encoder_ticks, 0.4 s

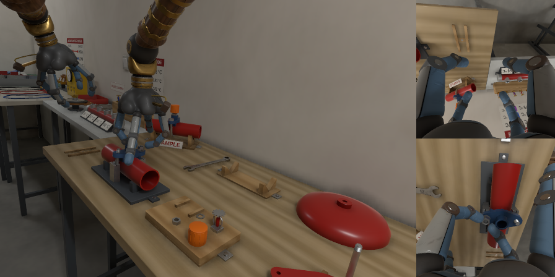R joints 11 67 -122 80 69 -57 -55, 572 44 978, 0 0 -100, -74 67 0, 21, tips 0 -20 162, 143 0 160, 0 21 163, -146 0 158. L joints -63 49 127 123 -16 -75 -120, 500 406 1087, 39 15 -91, -70 69 -19, 110, tips 0 65 179, 64 0 179, 0 -65 179, -65 0 178. Torso joints 720. Base. Camera 199 -593 1238, 69 67 -29, 71 -69 9
2172,2811,657,2958,2829,1403,1417,21,0,-20,162,143,0,160,0,21,163,-146,0,158,1332,2603,3494,3453,1867,1194,678,110,0,65,179,64,0,179,0,-65,179,-65,0,178,720,0,0,2048

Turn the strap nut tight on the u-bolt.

2172,2810,658,2956,2831,1403,1413,9,0,-14,161,145,0,159,0,13,160,-144,0,160,1332,2603,3494,3453,1867,1194,678,110,0,64,179,65,0,179,0,-65,179,-65,0,179,720,0,0,2048
